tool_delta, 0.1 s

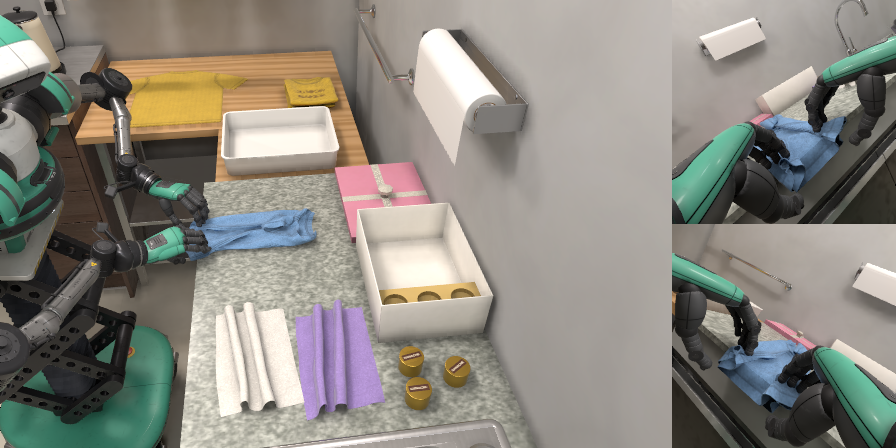R -352 884 958, 37 83 41, 73 -54 42, 45, tips 15 16 124, 21 74 125, 4 78 125, -13 76 122, -28 90 109. L -371 883 1059, 45 84 -31, -83 52 21, 47, tips 15 -14 125, 21 -76 125, 4 -76 125, -13 -76 121, -27 -77 109. Base. Camera 890, 0 64 77, 100 0 0

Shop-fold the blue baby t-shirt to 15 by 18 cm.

R500503499500499501492t500504500i500495500m500495500r500495500l500500500 L501497499500499499492t500496500i500505500m500505500r500505500l500504500 B500500500
